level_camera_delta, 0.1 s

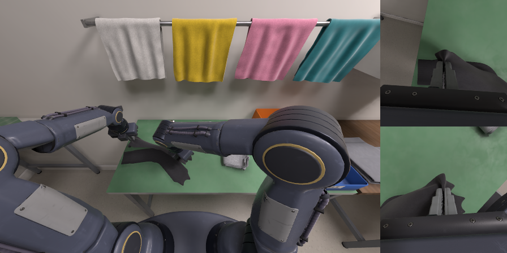R -18 509 320, 25 94 24, 70 0 -72, 3. L -303 509 420, -5 95 31, 99 0 15, 3. Base. Head 0 45. Camera 622, 0 71 71, 100 0 0

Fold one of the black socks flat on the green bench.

R481509490500500500498 L480508491500501500498 B500500500
